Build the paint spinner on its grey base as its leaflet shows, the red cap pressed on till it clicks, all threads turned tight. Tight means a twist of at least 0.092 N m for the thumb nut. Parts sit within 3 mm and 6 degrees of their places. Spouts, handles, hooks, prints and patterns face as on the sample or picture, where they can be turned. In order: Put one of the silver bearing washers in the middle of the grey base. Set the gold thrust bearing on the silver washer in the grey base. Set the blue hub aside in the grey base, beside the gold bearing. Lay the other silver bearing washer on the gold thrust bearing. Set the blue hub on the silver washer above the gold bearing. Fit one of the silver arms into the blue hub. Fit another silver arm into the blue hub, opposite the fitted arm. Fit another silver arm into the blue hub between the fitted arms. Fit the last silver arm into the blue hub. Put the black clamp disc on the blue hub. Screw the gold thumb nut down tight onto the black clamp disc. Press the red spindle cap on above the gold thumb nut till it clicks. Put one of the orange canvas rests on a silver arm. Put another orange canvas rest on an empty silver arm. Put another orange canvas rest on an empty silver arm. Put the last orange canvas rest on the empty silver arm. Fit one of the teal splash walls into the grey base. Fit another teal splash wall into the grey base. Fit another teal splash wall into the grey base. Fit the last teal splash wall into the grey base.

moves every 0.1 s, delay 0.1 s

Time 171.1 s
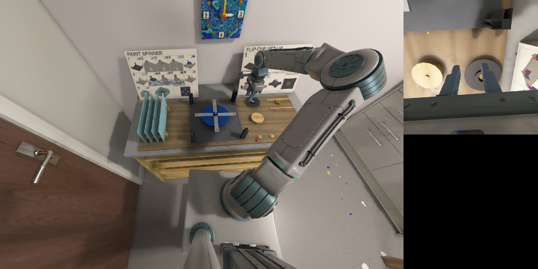C559 R569644403500600500487500599035e587551323

R526504517
R517505512
R510504507500499500500
hold
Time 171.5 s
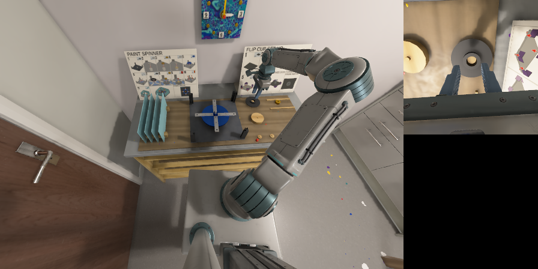C559 R579646410500600500486500599035e590557327

hold
hold
R500500500
R500502500500500500520
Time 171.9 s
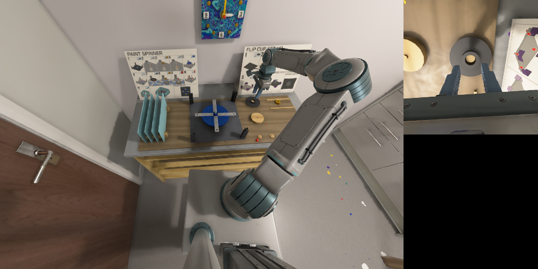C559 R580646410500600500485500599035e590558328

R500510500
R500519499e506510503
R501524499
R501524499
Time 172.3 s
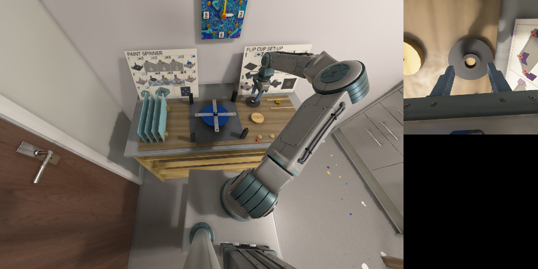C559 R580651410500600499485501599055e591560328

R500520500
R499515500
R501508500
R501503499
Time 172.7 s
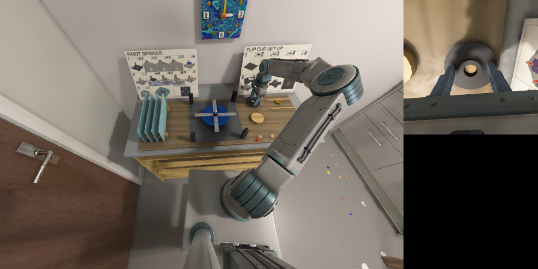C559 R580658410500600499485501599055e592564330

hold
hold
hold
R500500500501500500476
hold
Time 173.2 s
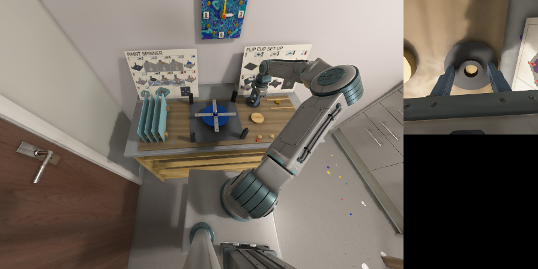C559 R580659410500600500485500599055e592564330

hold
R500500501
R500495501
R500486500500500500495
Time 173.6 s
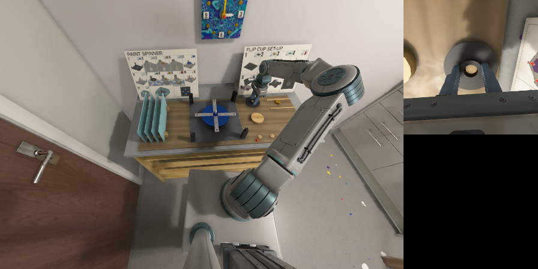C559 R580659410500600500485500599036e592564330

R494476497
R485469491500499500500
R473465486499498500500
R465462481499497500500
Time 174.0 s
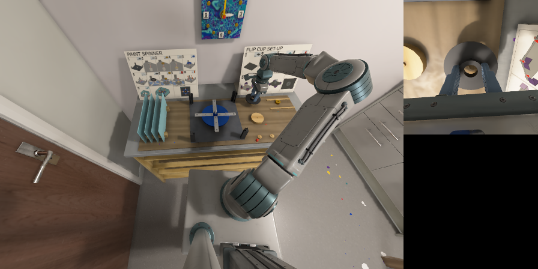C559 R576649408500600501484499599036e591559327

R459466478499497500500e486471483
R454473475500497500500e485473483
R451482473500496500500
R449489472500496500500
